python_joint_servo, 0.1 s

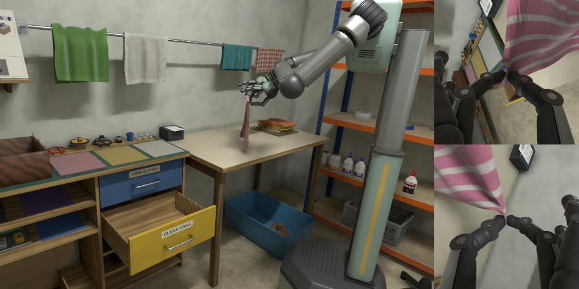R joints 63 59 -88 106 -21 -34 94, 658 -236 1073, 73 19 -66, 63 17 75, 0, tips 0 -10 144, 23 78 145, 0 6 145, -23 78 145. L joints 39 18 -64 109 -65 -95 146, 545 15 1068, 77 7 -64, -60 -26 -75, 0, tips 0 10 144, 23 -81 143, 0 -7 146, -23 -81 143. Torso joints 933. Base. Camera 84 1497 1286, 39 -88 -29, -91 -42 6
right.servo_j([1.106, 1.032, -1.527, 1.858, -0.366, -0.600, 1.646])
right.gripper.move(0.000)
right.move_thumb(0.000, -0.010, 0.144)
right.move_index(0.023, 0.078, 0.145)
right.move_middle(0.000, 0.006, 0.145)
right.move_ring(-0.023, 0.078, 0.145)
left.servo_j([0.674, 0.307, -1.113, 1.906, -1.140, -1.661, 2.543])
left.gripper.move(0.000)
left.move_thumb(0.000, 0.010, 0.144)
left.move_index(0.023, -0.081, 0.143)
left.move_middle(0.000, -0.007, 0.146)
left.move_ring(-0.023, -0.081, 0.143)
torso.move(0.933)
base.move(0.000, 0.000, 0.000)

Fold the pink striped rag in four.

right.servo_j([1.104, 0.967, -1.530, 1.811, -0.364, -0.619, 1.648])
right.move_thumb(0.000, 0.000, 0.139)
right.move_middle(0.000, -0.008, 0.138)
right.move_ring(-0.023, 0.079, 0.145)
left.servo_j([0.749, 0.377, -1.190, 1.903, -1.102, -1.578, 2.584])
left.move_thumb(0.000, 0.005, 0.142)
left.move_index(0.023, -0.082, 0.143)
left.move_middle(0.000, -0.001, 0.143)
left.move_ring(-0.023, -0.082, 0.143)
